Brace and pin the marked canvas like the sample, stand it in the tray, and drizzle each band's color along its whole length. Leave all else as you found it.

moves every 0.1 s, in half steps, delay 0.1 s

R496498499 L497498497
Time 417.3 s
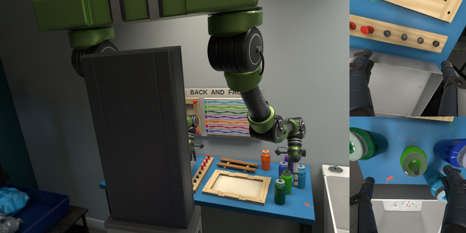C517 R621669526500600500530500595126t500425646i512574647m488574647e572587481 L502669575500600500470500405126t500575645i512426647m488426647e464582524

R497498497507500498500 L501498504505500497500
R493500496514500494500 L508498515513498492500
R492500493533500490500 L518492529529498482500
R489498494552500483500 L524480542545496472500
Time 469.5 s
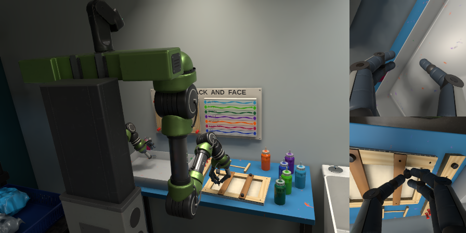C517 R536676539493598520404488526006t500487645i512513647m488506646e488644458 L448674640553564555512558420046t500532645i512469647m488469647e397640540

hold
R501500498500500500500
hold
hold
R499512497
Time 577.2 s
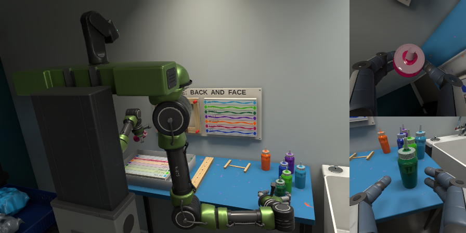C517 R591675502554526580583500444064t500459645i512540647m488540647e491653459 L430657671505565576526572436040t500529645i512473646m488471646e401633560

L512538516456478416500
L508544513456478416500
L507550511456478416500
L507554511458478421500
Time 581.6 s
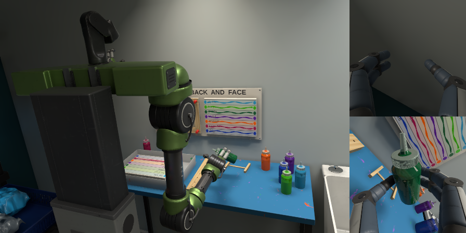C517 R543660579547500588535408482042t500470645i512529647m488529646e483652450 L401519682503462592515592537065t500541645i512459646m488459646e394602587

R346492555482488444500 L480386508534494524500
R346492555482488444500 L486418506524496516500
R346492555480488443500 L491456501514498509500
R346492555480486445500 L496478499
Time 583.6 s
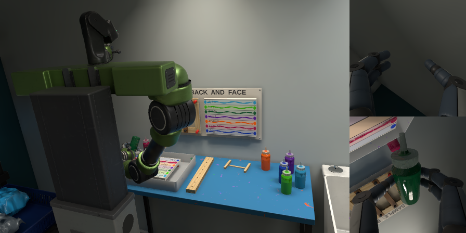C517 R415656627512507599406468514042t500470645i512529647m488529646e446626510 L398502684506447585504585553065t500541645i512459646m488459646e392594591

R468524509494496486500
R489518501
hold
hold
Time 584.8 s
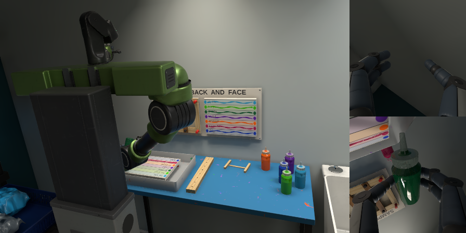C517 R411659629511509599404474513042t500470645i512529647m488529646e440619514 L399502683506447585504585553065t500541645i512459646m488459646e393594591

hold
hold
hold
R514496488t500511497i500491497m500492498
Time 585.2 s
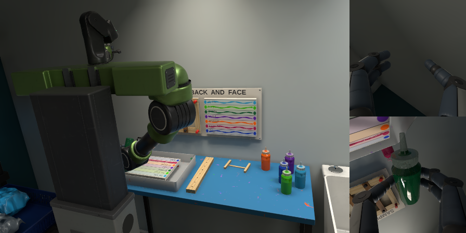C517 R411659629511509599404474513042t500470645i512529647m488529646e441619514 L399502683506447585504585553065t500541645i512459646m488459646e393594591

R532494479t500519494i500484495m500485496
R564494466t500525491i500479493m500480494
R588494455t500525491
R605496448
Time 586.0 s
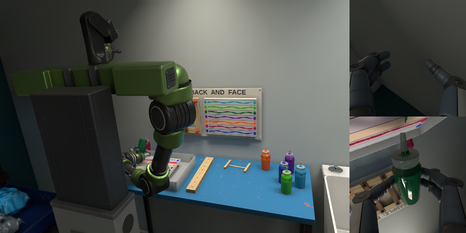C517 R437659616511509599404474513040t500472644i512528646m488528646e464644492 L399502683506447585504585553065t500541645i512459646m488459646e393594591

R600498450
R594496455
R588498457
R587498459
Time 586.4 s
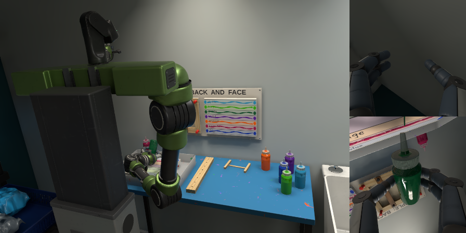C517 R454659609511509599404474513040t500472644i512528646m488528646e475649481 L399502683506447585504585553065t500541645i512459646m488459646e393594591

R585498458
R585498458
R585498458
R585498458
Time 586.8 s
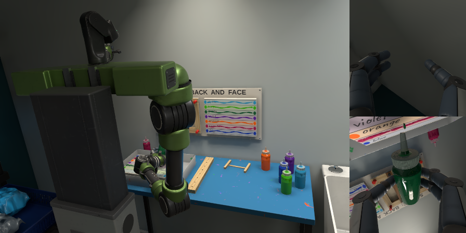C517 R468659602511509599404474513040t500472644i512528646m488528646e482652471 L399502683506447585504585553065t500541645i512459646m488459646e393594591

R582498459
R572498465
R560498471
R538496481
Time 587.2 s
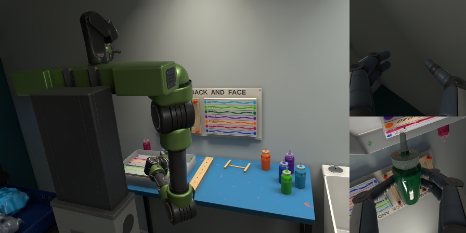C517 R480659596511509599404474513039t500472644i512528646m488528646e487653462 L399502683506447585504585553065t500541645i512459646m488459646e392594591

R518498489
hold
hold
hold
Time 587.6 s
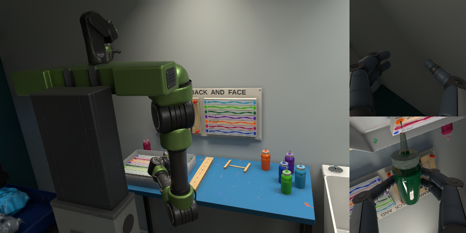C517 R483659595511509599404474513039t500472644i512528646m488528646e487653460 L399502683506447585504585553065t500541645i512459646m488459646e392594591

hold
hold
R501500498
hold
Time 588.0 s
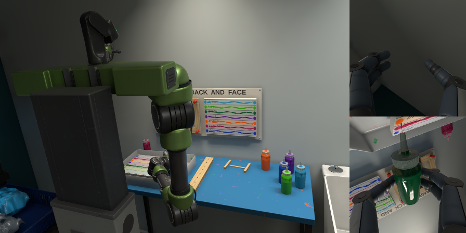C517 R483659595511509599404474513039t500472644i512528646m488528646e487653460 L399502683506447585504585553065t500541645i512459646m488459646e392594591

hold
hold
hold
hold
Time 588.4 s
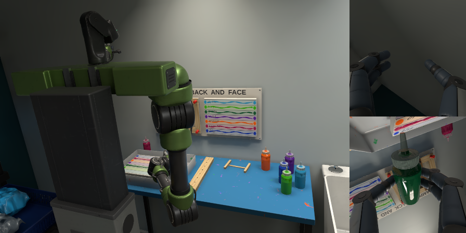C517 R483659595511509599404474513039t500472644i512528646m488528646e487653460 L399502683506447585504585553065t500541645i512459646m488459646e392594591

hold
hold
hold
hold
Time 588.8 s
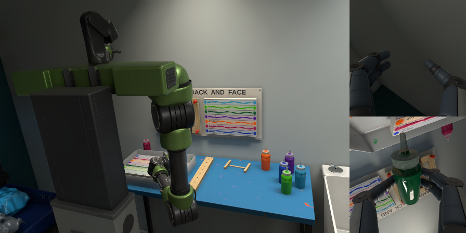C517 R483659595511509599404474513039t500472644i512528646m488528646e487653460 L399502683506447585504585553065t500541645i512459646m488459646e392594591

hold
hold
hold
R486498506t500526491i500477492m500478493
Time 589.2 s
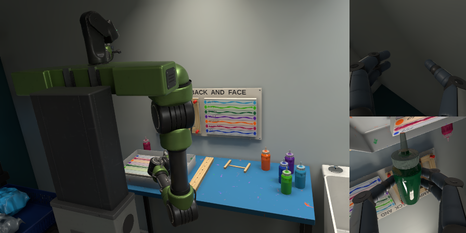C517 R483659595511509599404474513039t500472644i512528646m488528646e487653460 L399502683506447585504585553065t500541645i512459646m488459646e392594591

R470498514t500528490i500475492m500476493
R443498526t500528489i500475491m500476492
R426498535 L501498496
R407498541
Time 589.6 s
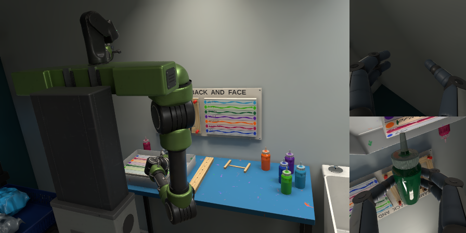C517 R475659599511508599404474513039t500472644i512528646m488528646e485653466 L399502683506447585503585553065t500541645i512459646m488459646e392594591

R397498545
R393496545
R391496545
R394496543
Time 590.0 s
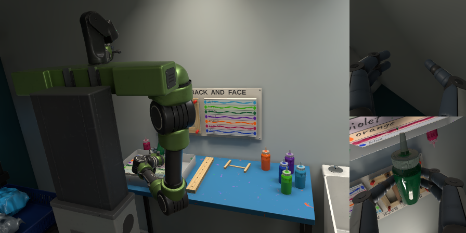C517 R457659607511508599404474513039t500472644i512528646m488528646e477650479 L399502684506447585504585553065t500541645i512459646m488459646e393594591

R399498541
R405498539
R412498537
R415496536
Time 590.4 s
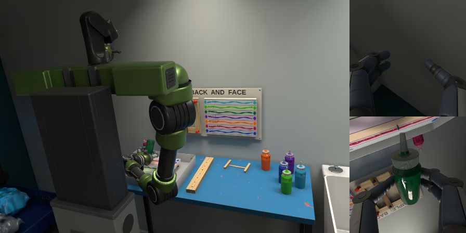C517 R441659615511508599404474513039t500472644i512528646m488528646e466645490 L399502683506447585504585553065t500541645i512459646m488459646e393594591

R417496534
R417496534
R417498534
R417498534
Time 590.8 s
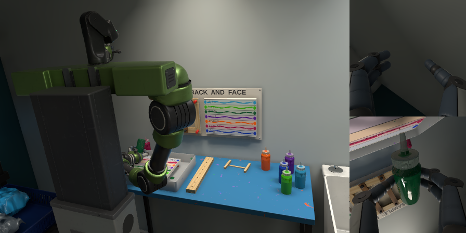C517 R426659621511508599404475513039t500472644i512528646m488528646e456637500 L399502683506447585504585553065t500541645i512459646m488459646e393594591

R420498533
R430496528
R443496521
R467496512
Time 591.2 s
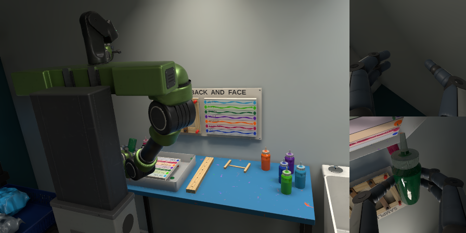C517 R414659627511508599404475513039t500472644i512528646m488528646e444625510 L399502684506447585504585553065t500541645i512459646m488459646e393594591

R484496503
hold
hold
hold
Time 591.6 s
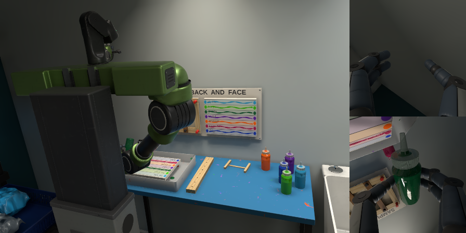C517 R412659627511508599404474513039t500472644i512528646m488528646e442622512 L399502683506447585504585553065t500541645i512459646m488459646e393594591

hold
hold
hold
hold
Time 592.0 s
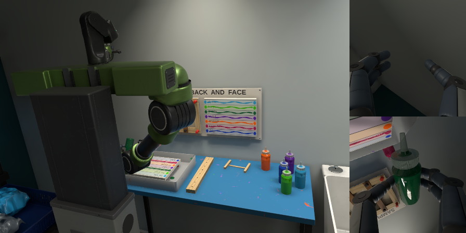C517 R412659627511509599404474513039t500472644i512528646m488528646e442622512 L399502683506447585504585553065t500541645i512459646m488459646e393594591

hold
hold
hold
hold
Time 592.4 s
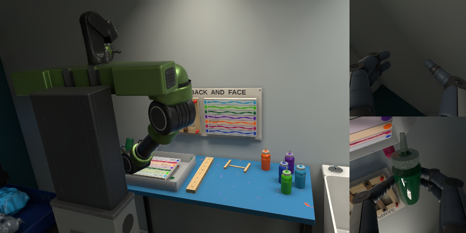C517 R412659627511509599404474513039t500472644i512528646m488528646e442622512 L399502683506447585504585553065t500541645i512459646m488459646e393594591

hold
hold
hold
hold
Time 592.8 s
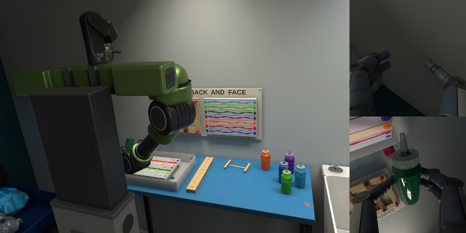C517 R412659627511509599404474513039t500472644i512528646m488528646e442622512 L399502683506447585504585553065t500541645i512459646m488459646e393594591

hold
R511482493501500504500
R528470486503502509500t500523493i500480494m500481495
R569474470507506523500t500518495i500483495m500484496
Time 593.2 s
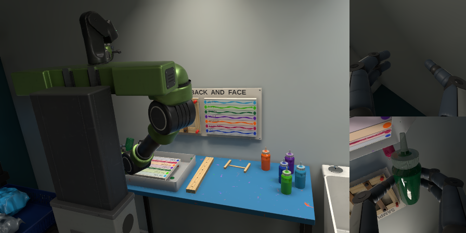C517 R413657627511509599405472513039t500472644i512528646m488528646e444625510 L399502684506447585504585553065t500541645i512459646m488459646e393594591

R610486453513510538500t500515497i500486496m500487497
R643500441518512550500t500513498i500488497m500489498
R657502437522512555500t500512498i500489497m500490498
R659502436523514558500t500511498i500490498m500491498
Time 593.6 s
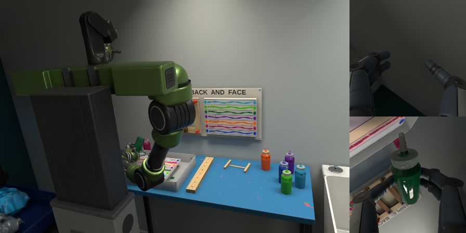C517 R434656619515504599415449515041t500470645i512528646m488528646e461641496 L399502683506447585503585553065t500541645i512459646m488459646e393594591

R659500436523514558500t500511498i500491498m500492498
R658502435521514557500t500510498i500492498m500493498
R660502434521514557500
R660502434521514557500t500510498m500494499
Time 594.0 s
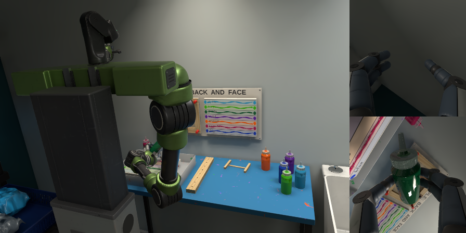C517 R460657609523498597439422513041t500470646i512528646m488528646e477650480 L399502683506447585504585553065t500541645i512459646m488459646e393594591

R660502434521514557500i500493498
R659504436520514555500t500509498
R658504435520514555500
R658504435520514557500
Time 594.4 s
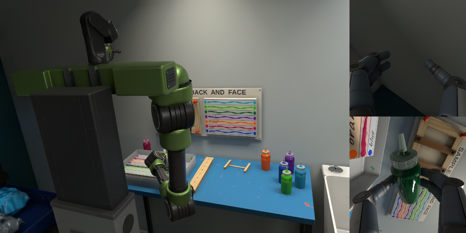C517 R488658598531496595468405507042t500469646i512528646m488528646e487653463 L399502683506447585503585553065t500541645i512459646m488459646e393595591

R658504435521514557500
R658502435521516557500
R660502434521516557500
R659502436520514557500
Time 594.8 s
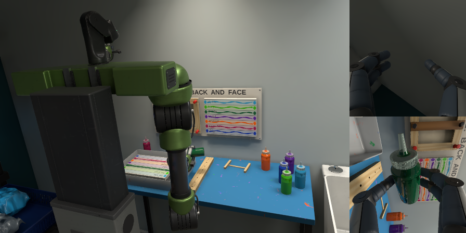C517 R514659587540497592502400496042t500469646i512528646m488528646e487652450 L399502683506447585504585553065t500541645i512459646m488459646e392595591

R659504436520514557500
R658502435522514555500
R658504435521516557500
R659502436521516557500
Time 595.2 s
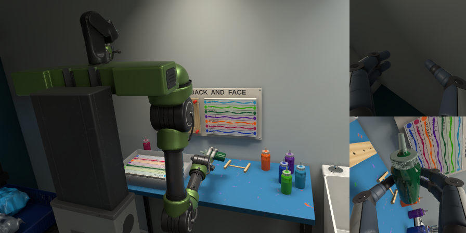C517 R541660577547502588533407484042t500469646i512528646m488528646e482652448 L399502683506447585503585553065t500541645i512459646m488459646e393595591

R659502436521514557500
R656502428521514557500
R648506418521514559500
R634508398523516560500
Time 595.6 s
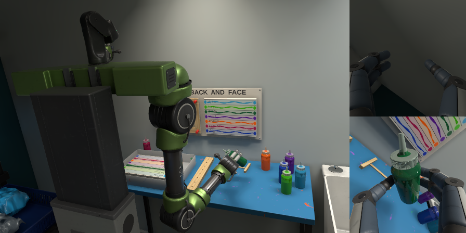C517 R568661565552509585560426470042t500469646i512528646m488528646e484653456 L399502683506447585503585553065t500541645i512459646m488459646e392594591

R617514380523516560500
R592518359523516560500
R573522347521514559500
R560522341521514557500
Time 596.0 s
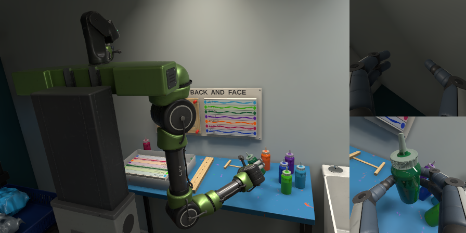C517 R585664544555517582578455457042t500469646i512528646m488528646e488653459 L399502683506447585503585553065t500541645i512459646m488459646e392595591

R555524341520514557500
R552526346518514554500
R548528358517514552500
R537536392513510538500
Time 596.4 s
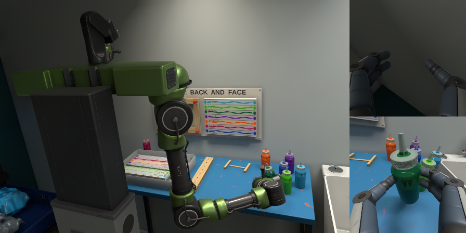C517 R594669518554525580584487447042t500469646i512528646m488528646e493653459 L399502683506447585503585553065t500541645i512459646m488459646e392595591

R523546430508506526500
R510552468
R502548486
R499532496
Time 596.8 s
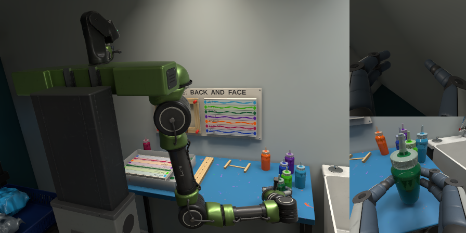C517 R597677509553528580583499445042t500469646i512528646m488528646e497652459 L399502683506447585503585553065t500541645i512459646m488459646e393595591

R499516497
R498504499i500494499
hold
hold
